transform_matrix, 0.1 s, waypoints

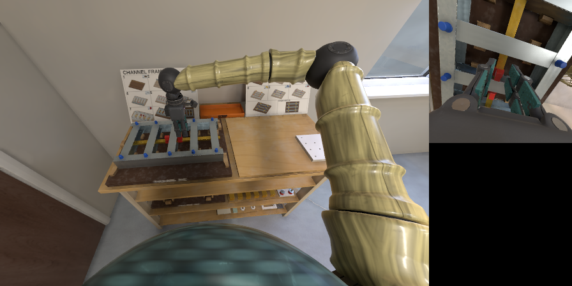R 641 153 110, 0 0 -100, -100 -9 0, 30. Base. Head 0 46. Camera 131 0 552, 70 0 -72, 0 -100 0
matrix: 0.092 -0.996 0.003 0.641 -0.996 -0.092 -0.002 0.153 0.002 -0.003 -1.000 0.110; gripper: 0.030
base: 0.000 0.000 0.000
head: 0.000 0.800

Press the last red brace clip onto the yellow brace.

matrix: 0.092 -0.996 0.001 0.641 -0.996 -0.092 0.000 0.153 0.000 -0.001 -1.000 0.096
head: -0.004 0.790
